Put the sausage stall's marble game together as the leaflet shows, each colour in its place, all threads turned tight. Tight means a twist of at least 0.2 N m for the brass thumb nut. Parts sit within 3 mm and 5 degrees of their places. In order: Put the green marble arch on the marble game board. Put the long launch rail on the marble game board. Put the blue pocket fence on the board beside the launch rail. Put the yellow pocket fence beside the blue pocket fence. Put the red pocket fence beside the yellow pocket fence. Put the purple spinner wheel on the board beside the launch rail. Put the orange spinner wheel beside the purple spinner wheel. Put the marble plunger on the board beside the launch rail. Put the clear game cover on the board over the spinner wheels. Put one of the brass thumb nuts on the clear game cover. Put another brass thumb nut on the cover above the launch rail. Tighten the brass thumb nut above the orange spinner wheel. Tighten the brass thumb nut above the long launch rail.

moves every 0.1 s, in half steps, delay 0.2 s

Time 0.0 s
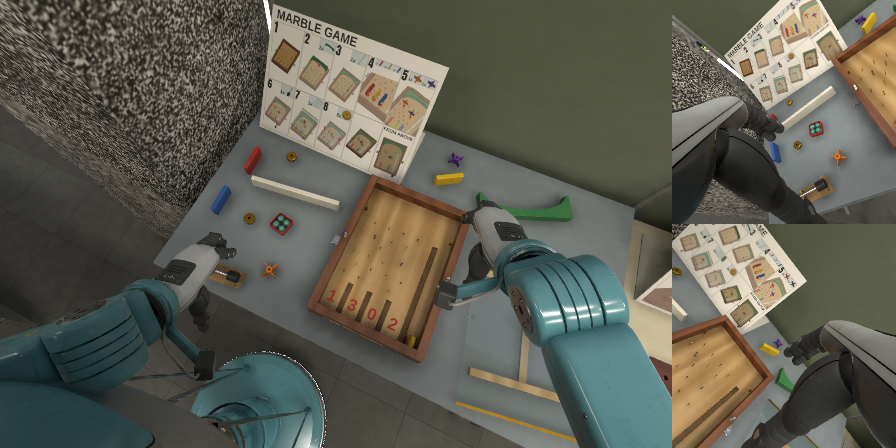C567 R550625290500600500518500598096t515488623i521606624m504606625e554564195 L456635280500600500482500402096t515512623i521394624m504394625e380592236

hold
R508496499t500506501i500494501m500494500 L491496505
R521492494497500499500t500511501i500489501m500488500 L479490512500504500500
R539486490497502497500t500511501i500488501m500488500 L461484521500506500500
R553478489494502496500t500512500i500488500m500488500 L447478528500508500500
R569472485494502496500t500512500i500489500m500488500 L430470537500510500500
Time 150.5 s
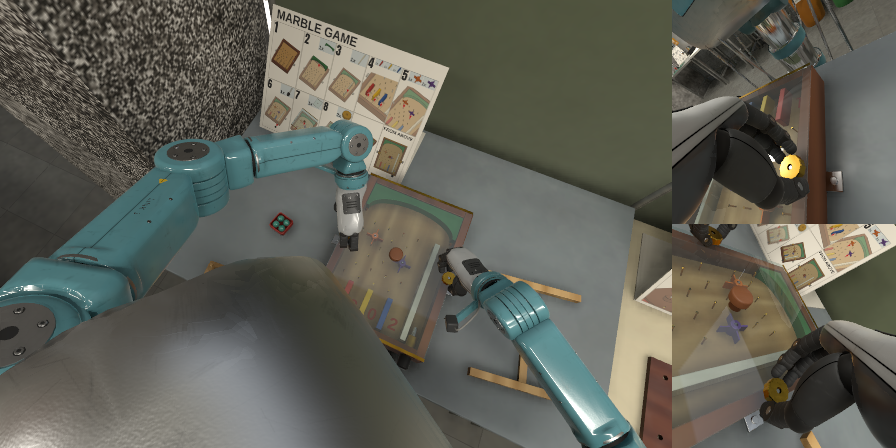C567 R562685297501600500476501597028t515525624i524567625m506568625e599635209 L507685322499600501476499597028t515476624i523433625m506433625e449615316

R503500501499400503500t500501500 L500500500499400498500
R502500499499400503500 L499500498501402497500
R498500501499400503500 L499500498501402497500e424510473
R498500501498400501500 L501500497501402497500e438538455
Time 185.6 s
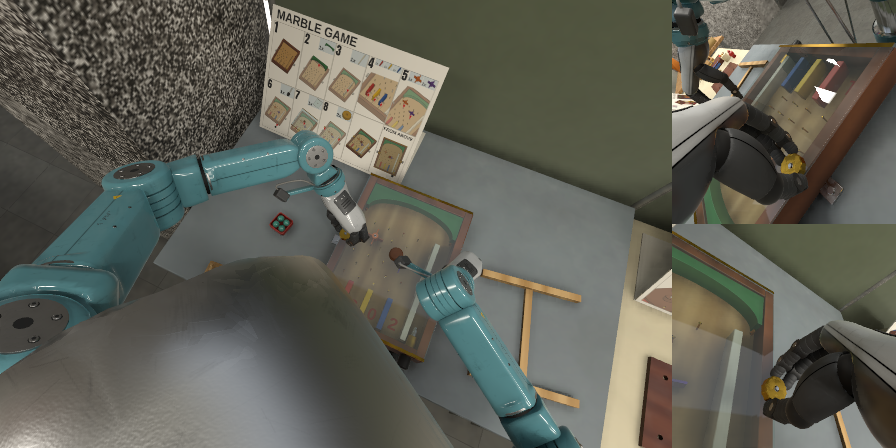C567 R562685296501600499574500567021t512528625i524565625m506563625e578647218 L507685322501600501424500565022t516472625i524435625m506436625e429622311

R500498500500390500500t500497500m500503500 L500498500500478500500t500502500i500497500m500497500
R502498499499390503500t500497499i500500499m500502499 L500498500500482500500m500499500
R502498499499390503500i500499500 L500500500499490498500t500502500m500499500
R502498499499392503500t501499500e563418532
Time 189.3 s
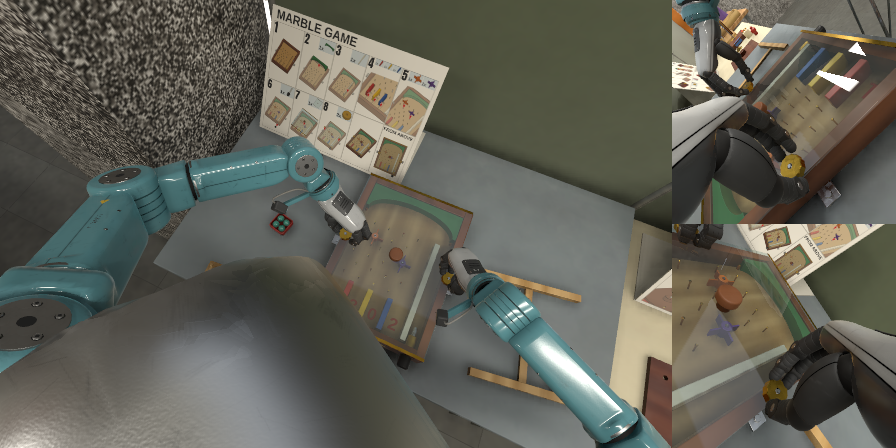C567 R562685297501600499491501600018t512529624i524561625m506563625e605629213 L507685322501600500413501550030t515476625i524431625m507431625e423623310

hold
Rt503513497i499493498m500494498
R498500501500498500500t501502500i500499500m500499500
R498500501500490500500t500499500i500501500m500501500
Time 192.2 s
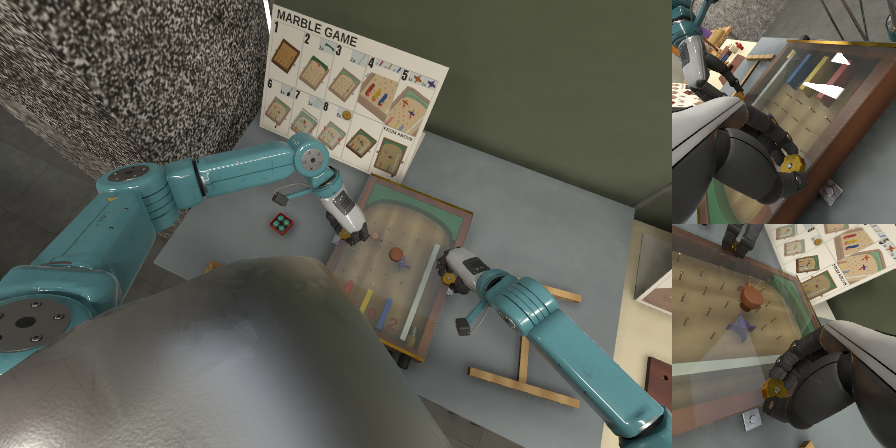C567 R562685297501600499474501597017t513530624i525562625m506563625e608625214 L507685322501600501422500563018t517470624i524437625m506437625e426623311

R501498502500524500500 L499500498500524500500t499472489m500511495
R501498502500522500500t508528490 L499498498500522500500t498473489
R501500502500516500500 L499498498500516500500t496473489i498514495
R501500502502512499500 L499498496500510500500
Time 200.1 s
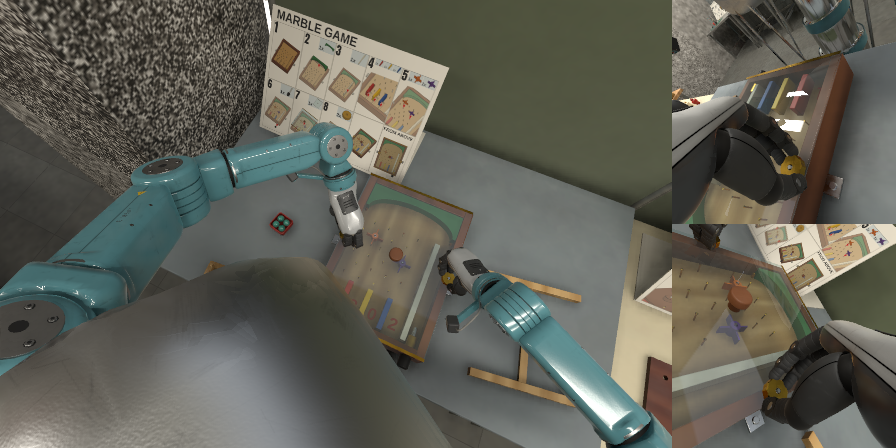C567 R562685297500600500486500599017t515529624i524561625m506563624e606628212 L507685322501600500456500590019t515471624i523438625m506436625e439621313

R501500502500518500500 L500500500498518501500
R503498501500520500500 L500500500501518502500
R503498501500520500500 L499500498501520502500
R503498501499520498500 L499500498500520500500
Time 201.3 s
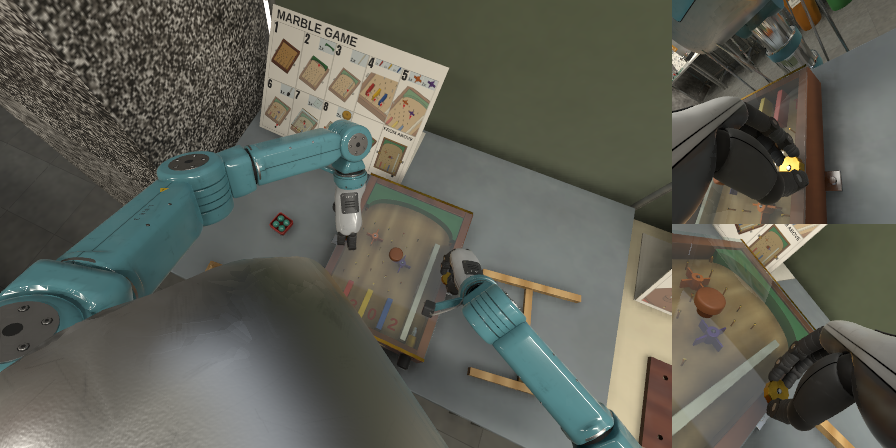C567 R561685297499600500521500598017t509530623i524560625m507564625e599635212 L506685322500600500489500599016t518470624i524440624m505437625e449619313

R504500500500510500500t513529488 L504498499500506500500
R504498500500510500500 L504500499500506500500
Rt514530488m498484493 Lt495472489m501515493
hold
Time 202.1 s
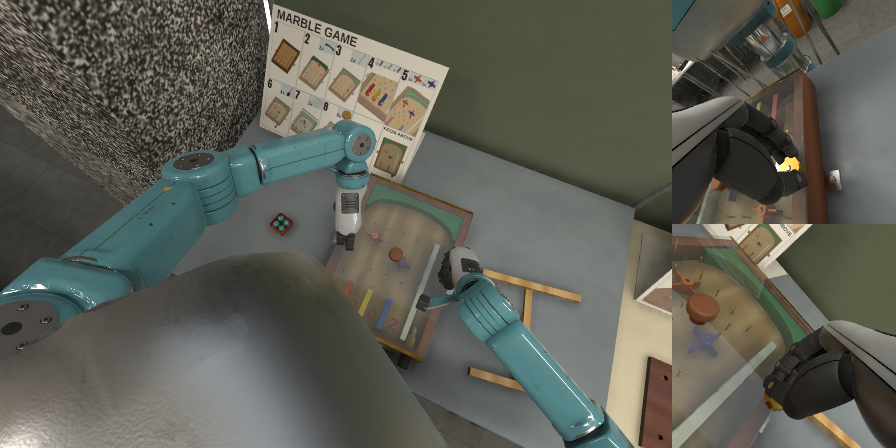C567 R561685298499600501527499596000t527547618i523556623m505562625e597637213 L506685322500600499495501600017t518470624i523440624m507437625e451619313

R508490493t494499501i499496499m501493497e510492503 L504498500502512499500
R508482493t491485506i501506501m501501500 L504500500500518500500
R504478492t490479506i501510501m500507501 L504500499500520500500
R499476496m500508502 L504500499500518500500t492472488i497511496m499515493
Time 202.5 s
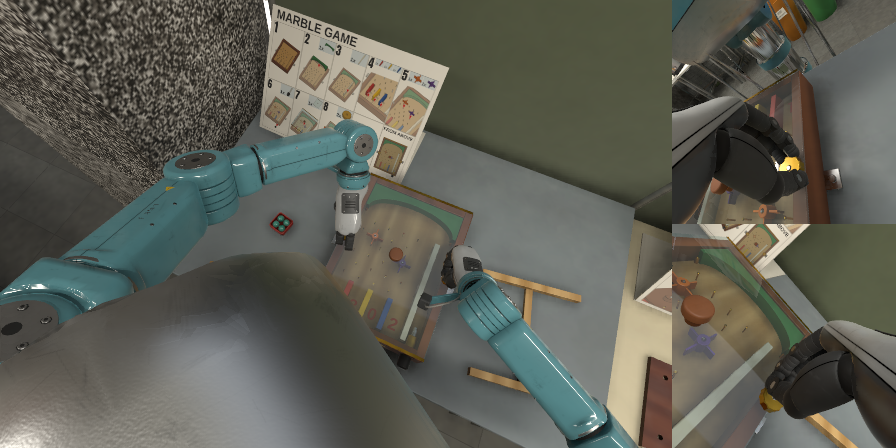C567 R562683298500600501527499596000t524547619i522556624m506559624e597636213 L506685322500600500500500600016t518470624i524440625m507437626e452619313

hold
hold
R502500499t500499500
L500500500500500500500t490472488
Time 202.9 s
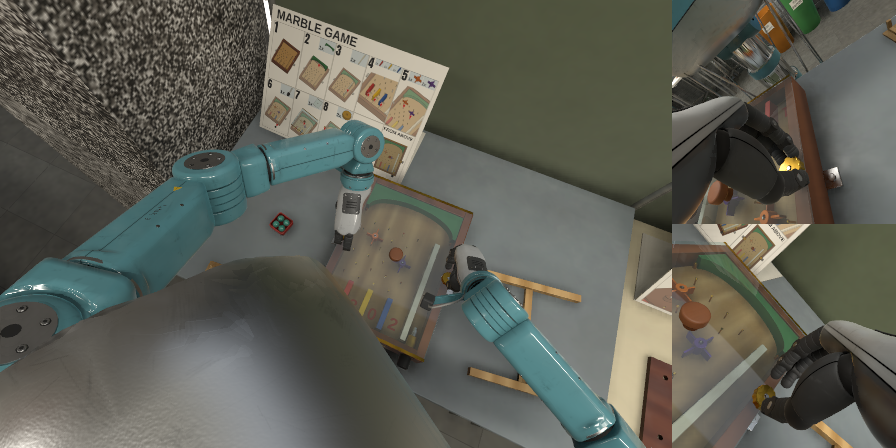C567 R562679297500600500527500596023t515528624i523566625m506566625e599635213 L506685322500600500509501600016t519470624i523440625m507437625e455618313

hold
hold
hold
Lt490472488i499511496
Rt500499500i500501500m500501500 Lt493474489i499510496m499515493
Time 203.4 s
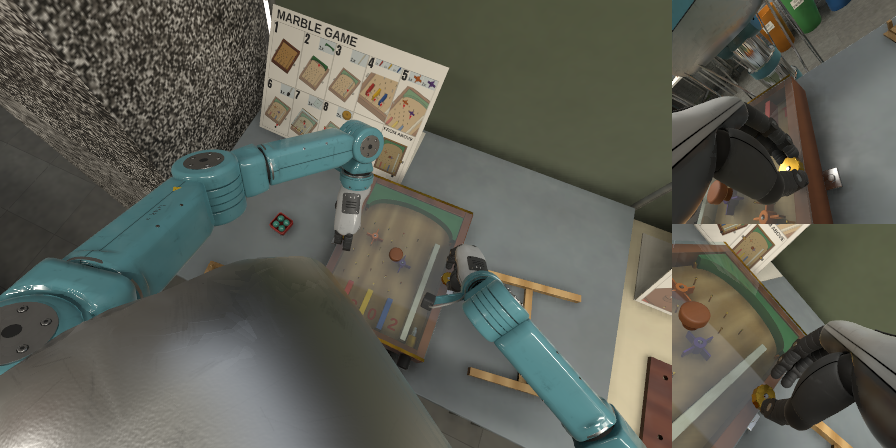C567 R562679297500600500527500596023t515527624i523566625m506566625e599635213 L506685322499600500508501600016t518470624i523440625m507436625e455618313

R504490499t500494500i500506500m500506500 Lt497488496i500502499m499508497
R511474496t500490500i500510500m500510500 L509496497t503501501i500495502m499501500
R518454491 Lt503502501i500495502m499500500
R522438490 Lt502502500i500495501m500499500
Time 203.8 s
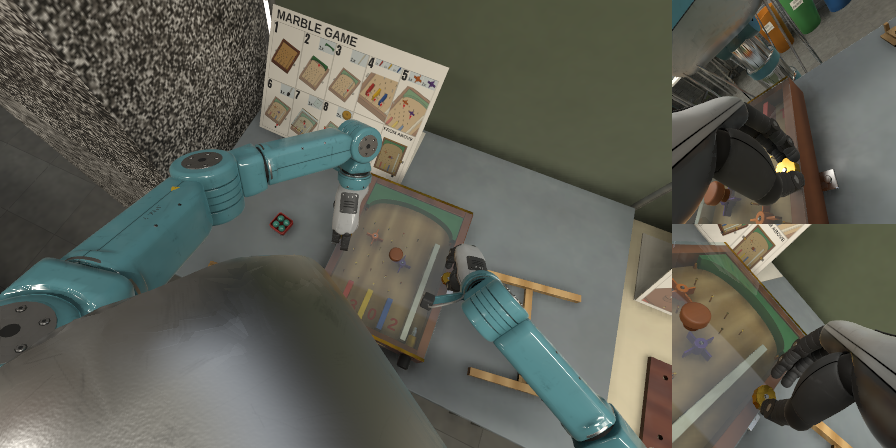C567 R562679297500600500527500596026t515526624i523568625m506568625e599635214 L505685323499600500508501600014t515469623i523445623m507435626e454618313

R522438490 L506498500t500502499i500496500m500498499
R519450493 Lt499503499i500496499m500497499
R511470496 L500490500t497508500i500489500m500492500
R504486499 L500478500t496512500i500486500m500491500
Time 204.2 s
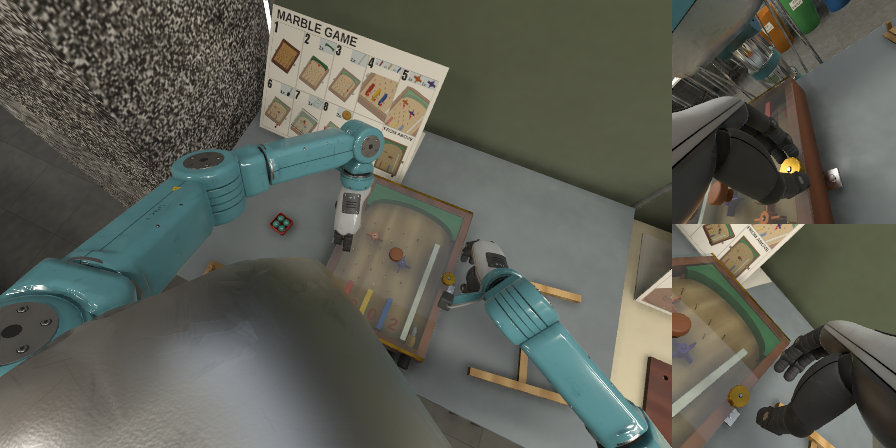C567 R565669295500600500527500596043t515518624i523576625m506576625e603631213 L506685322499600500509500600021t519472624i523439625m506434626e455618313

L498460501t497509500i500489501
L496440501t499504501
L489430506
L480432510t500499500
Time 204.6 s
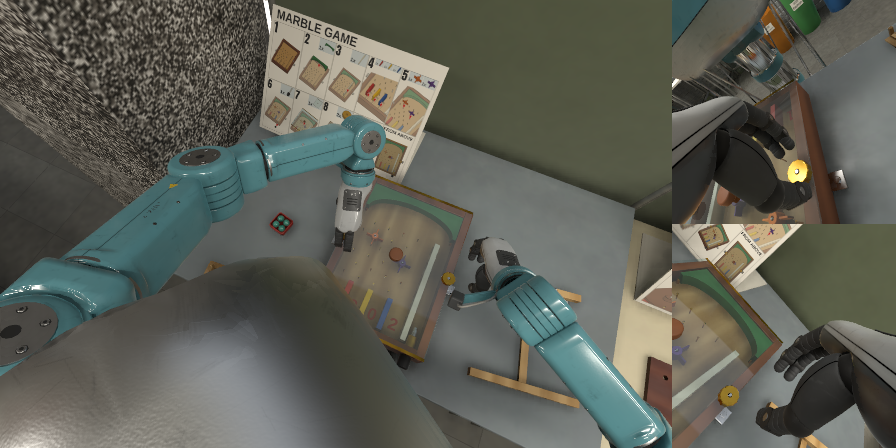C567 R567663294500600500527500596043t515518624i523576625m506576625e605629213 L507681322500600500509500600040t516481624i524427625m507426625e453617314

L474446512
R500500500 L474462512e473478514
L483480506e483480511
hold
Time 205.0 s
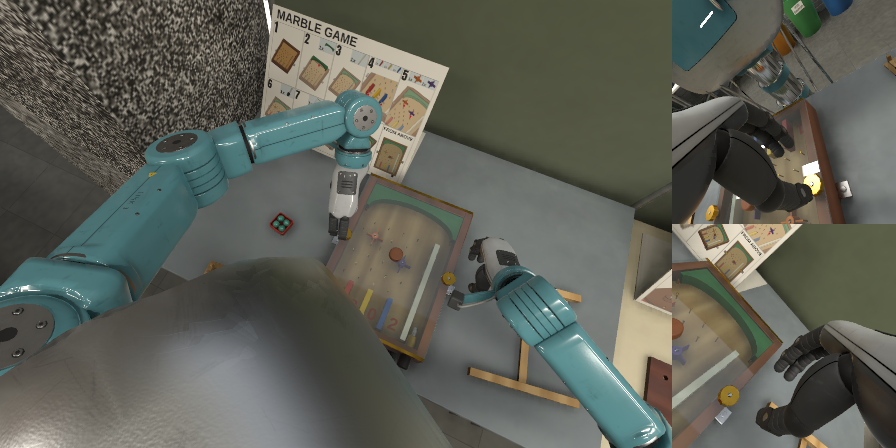C567 R567663294500600500527500596043t515518624i523576625m506576625e605629213 L503666324500600500509500600044t515483624i524424625m507424625e447612318

hold
L500500500
hold
hold
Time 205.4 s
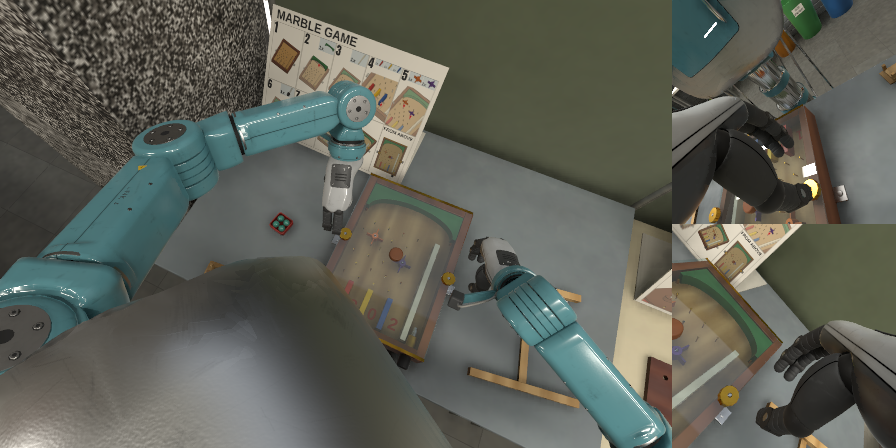C567 R567663294500600500527500596043t515518624i523576625m506576625e605629213 L501664325500600500509500600044t515483624i524424625m507424625e445610319

hold
hold
hold
hold
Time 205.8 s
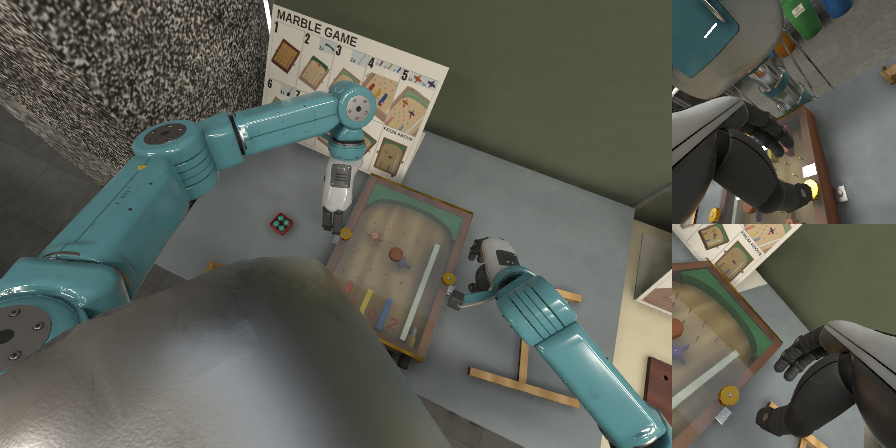C567 R567663294500600500527500596043t515518624i523576625m506576625e605629213 L501664325500600500509500600044t515483624i524424625m507424625e445610319

hold
hold
hold
hold
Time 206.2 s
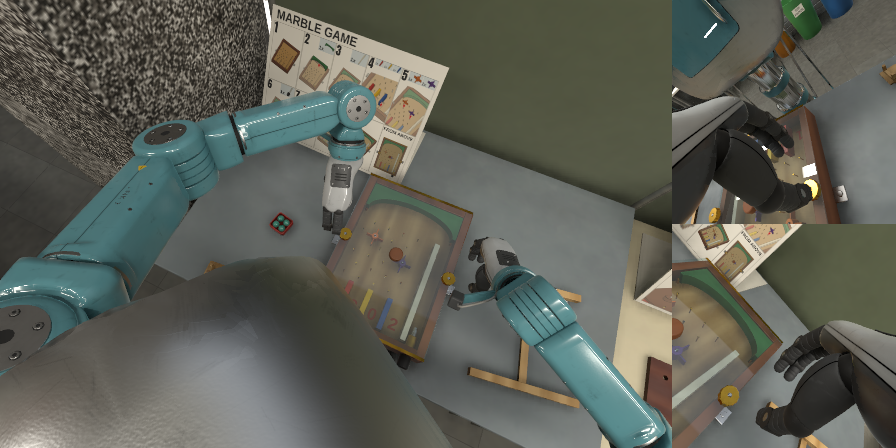C567 R567663294500600500527500596043t515518624i523576625m506576625e605629213 L501664325500600500509500600044t515483624i524424625m507424625e445610319

done
